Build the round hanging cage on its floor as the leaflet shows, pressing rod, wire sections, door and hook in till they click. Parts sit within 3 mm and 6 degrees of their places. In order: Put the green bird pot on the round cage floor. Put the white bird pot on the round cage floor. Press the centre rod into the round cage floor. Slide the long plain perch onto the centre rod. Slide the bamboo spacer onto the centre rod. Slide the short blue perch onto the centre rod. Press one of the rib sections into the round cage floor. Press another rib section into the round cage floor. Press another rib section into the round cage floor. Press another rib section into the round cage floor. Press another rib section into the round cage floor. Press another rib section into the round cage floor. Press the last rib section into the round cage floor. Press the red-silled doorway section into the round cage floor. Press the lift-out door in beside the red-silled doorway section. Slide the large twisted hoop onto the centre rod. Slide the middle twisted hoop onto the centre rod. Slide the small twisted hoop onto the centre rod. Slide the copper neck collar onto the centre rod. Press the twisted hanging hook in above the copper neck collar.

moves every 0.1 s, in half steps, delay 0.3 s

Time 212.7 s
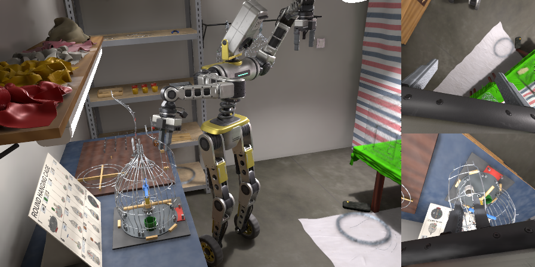C523 R456643549483595474584500445021e530596594 L618569659500600500575500566110e615537727

R485508474
hold
hold
hold
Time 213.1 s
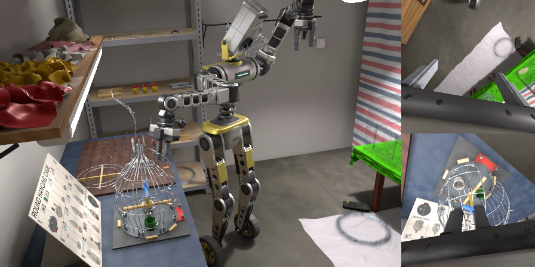C523 R454646535482595473584500446021e523599591 L618569659500600500575500566110e615537727

hold
hold
R498500501
hold
R498500501
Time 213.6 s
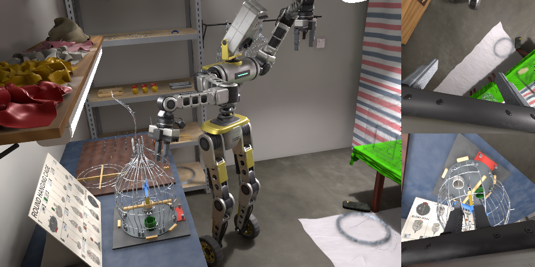C523 R453646535482595473584500446021e522599591 L618569659500600500575500566110e615537727

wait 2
R497502495497500502500
R494506490495500503500
R495508491
R496508498
R500514500
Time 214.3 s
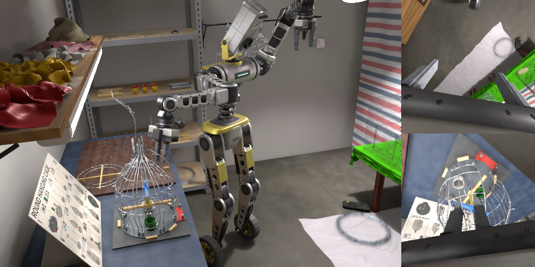C523 R453647534482594472584500446021e522600591 L618569659500600500575500566110e615537727

R500520500
R500522500
R500520500
hold
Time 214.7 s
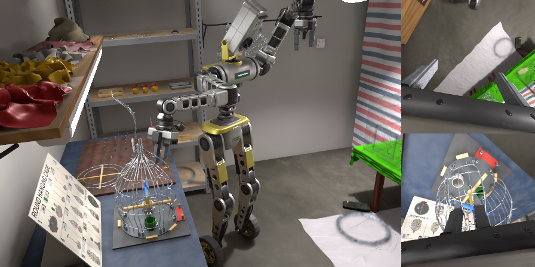C523 R452649533481594470584500446021e522601591 L618569659500600500575500566110e615537727

hold
hold
R500514500e500498500
R500524500502500499500
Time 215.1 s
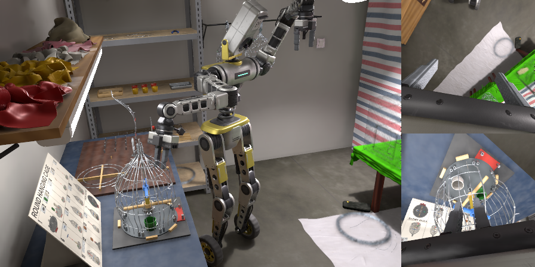C523 R452652533481594470584500446021e522603591 L618569659500600500575500566110e615537727

R501534502
R500542500505500497500
R502542499
R502542499
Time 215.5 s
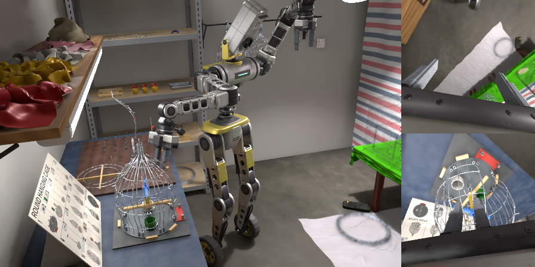C523 R452652533480593469584500446021e522602591 L619569660500600500575500566110e616537727

hold
hold
R500530500505500497500
R500520500
R500510500503500498500
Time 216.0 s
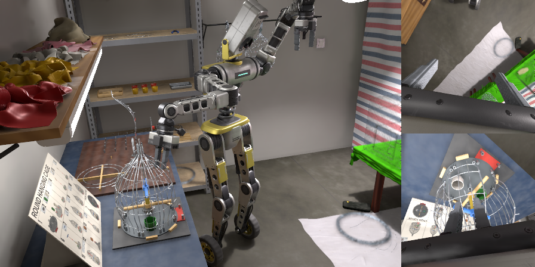C523 R452653533480593469584500446021e522603591 L619569660500600500575500566110e616537727

R500500500502500499510
R500498500500500500506
hold
hold
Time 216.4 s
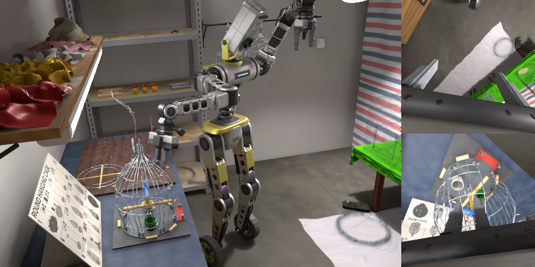C523 R452653533481593470584500446021e522603591 L618569659500600500575500566110e615538727

R501496502
R505480509
R510462517
R515460530
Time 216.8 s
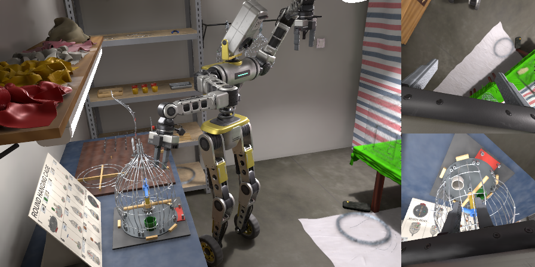C523 R452652533481593470584500446027e522603591 L618569659500600500575500566110e615537727

R513470548
R490484570502502499500
R460496587503504498500e498480501
R438500598503506498500e480478493
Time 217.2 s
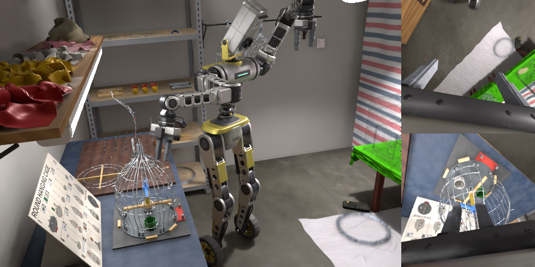C523 R455645539481593470584500446027e526600592 L618569659500600500575500566110e615537727

R428500604503506498500e462486485
R425498606503504498500
R425498606502504499500
R425498606502506499500
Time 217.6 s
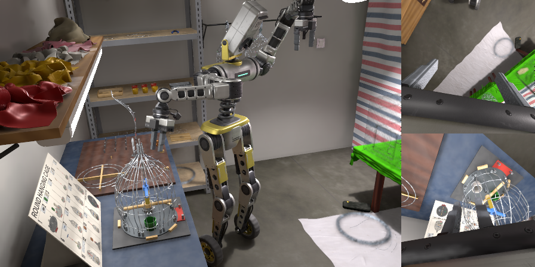C523 R445644558481594472583500444027e527596593 L618569659500600500575500566110e615538727

R426498605503506498500
R429498605503506498500
R433498608503508498500
R441498614503512498500
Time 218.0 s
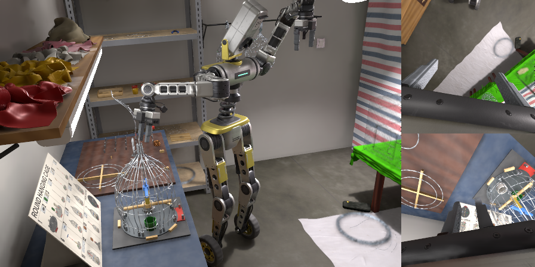C523 R429643581481595474580500441027e513593589 L618569659500600500575500566110e616537727

R450498618503516498500
R462498623503518498500
R470498625505522497500
R473498626505524497500
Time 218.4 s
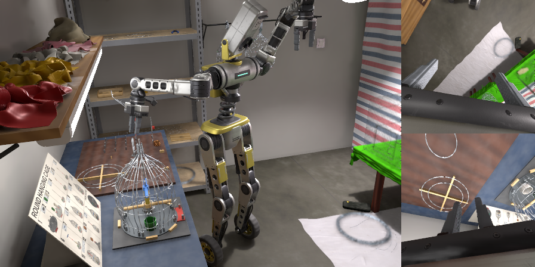C523 R415643605481595477576500435027e493591587 L618569659500600500575500566110e616537727

R473496626504524495500
R471496627502522496500
R471498627502522496500
R472498629504524495500
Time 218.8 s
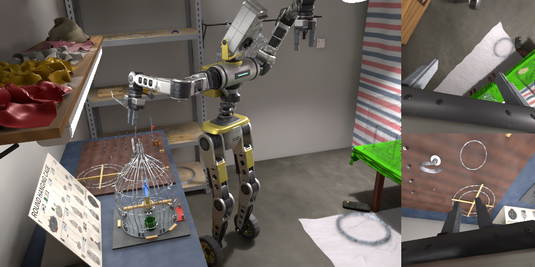C523 R408642633480597483564500423027e474592591 L618569659500600500575500566110e616537727

R474498628504524495500
R473498626503524498500
R473498626503524498500
R474496628502524496500
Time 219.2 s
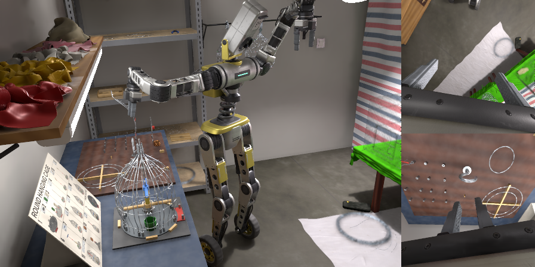C523 R402642661481598489550500413027e450597603 L618569659500600500575500566110e616537727

R474496628501522495500
R475498621502522496500
R478498607502520496500
R484498576502514499500
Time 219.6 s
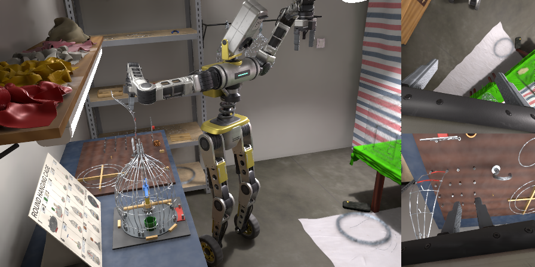C523 R397641688483598493534500406027e432604623 L618569659500600500575500566110e616537727

R490500547500508500500
R496500521500504500500
hold
hold
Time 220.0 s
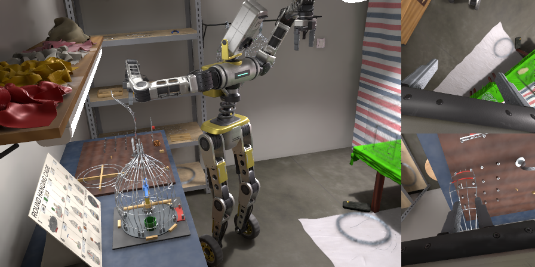C523 R393640709485599496522500403027e424607645 L618569659500600500575500566110e616537727

hold
hold
R499520498
R496542498
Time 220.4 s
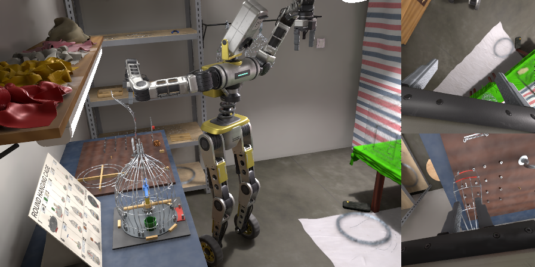C523 R392640710485599496521500402027e424607647 L618569659500600500575500566110e616537727

R494552497
R494550497
R495536499
R497518499501500502500
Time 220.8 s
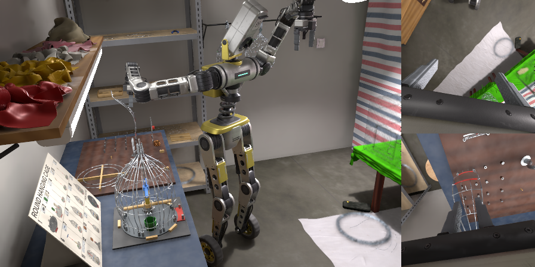C523 R392646710485599496521500402027e424609646 L618569659500600500575500566110e616537727

R500506500
R500502500
hold
R500500500500500500473
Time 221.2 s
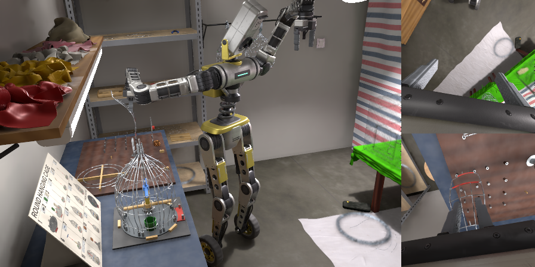C523 R391653710484599497521500402027e424611645 L618569659500600500575500566110e616537727

hold
R500500500
hold
hold
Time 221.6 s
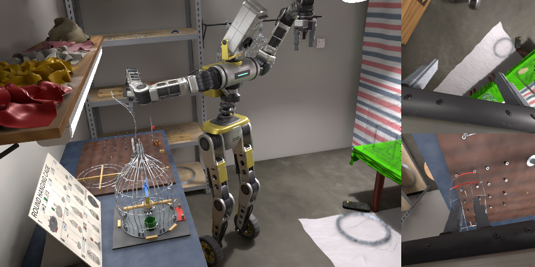C523 R391653710484599497521500402022e425611645 L618569659500600500575500566110e616537727

hold
R499480498
R501462495
R511454475
R526458448
R540472417
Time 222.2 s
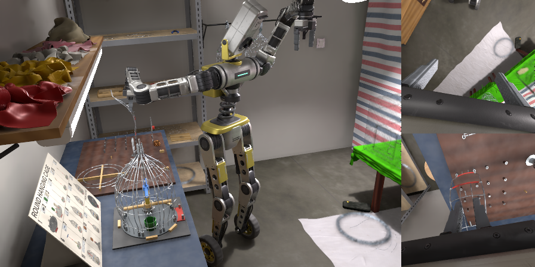C523 R391650709484599497521500402021e424610645 L618569659500600500575500566110e616537727

R550486398
R555496390
R556500389
R557500387
